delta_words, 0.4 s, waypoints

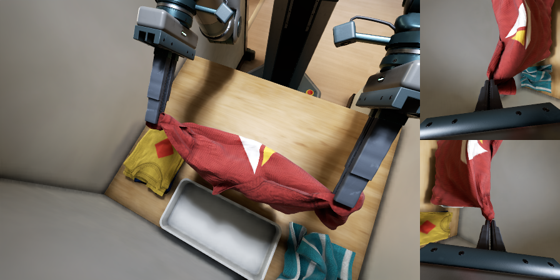R -150 364 179, -31 50 -81, -23 -87 -44, 4. L 146 331 29, -36 50 -79, 23 87 45, 2. Camera 812, -12 94 33, 99 12 0

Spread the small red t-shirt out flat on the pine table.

R left 10 down 16 away 4 tipaway 2 tipright 1 close 3 L right 14 up 6 near 8 tipaway 2 cw 2 close 2
